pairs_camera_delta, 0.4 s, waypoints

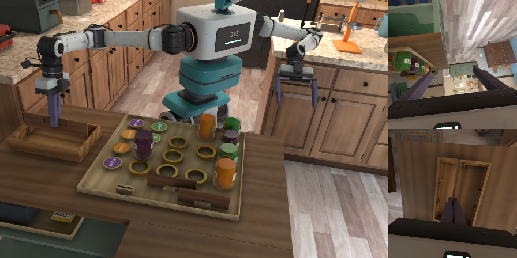R -477 -22 1156, -11 91 39, 18 -37 91, 4. L 396 -101 1292, -12 87 -49, 99 12 -3, 128. Base. Camera 1636, 8 -84 -54

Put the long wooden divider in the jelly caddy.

R: position x=-10 y=-4 z=+7 rotation rx=+0.2 ry=-0.4 rz=+0.5 grip=-4 | L: position x=+0 y=+0 z=+0
